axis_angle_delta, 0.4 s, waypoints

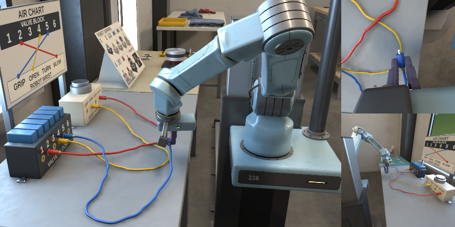R 187 -307 68, -31 -7 -95, -21 98 0, 13. Camera 1095 -186 524, -92 -11 -38, -12 99 0

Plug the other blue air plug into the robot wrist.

position: -7.6 -9.2 2.2; rotation: 0.00 0.01 1.00 26.5; gripper: 0.0
